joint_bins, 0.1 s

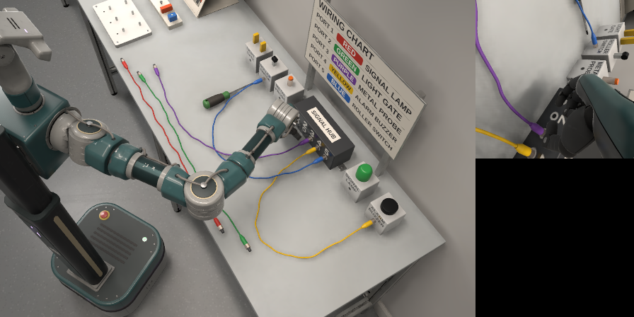R joints 67 89 -69 85 98 -56 -78, 500 -567 70, 28 -50 -82, 53 79 -31, 13, tips 17 27 107, 17 68 108, 6 43 74, -10 40 66, -22 39 61. Torso joints 642. Base. Camera -314 -838 1300, 45 26 -86, 51 -86 0

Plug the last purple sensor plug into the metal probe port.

127 128 129 137 123 130 153 36 128 128 128 128 128 128 128 128 128 128 128 128 128 128 128 128 128 128 128
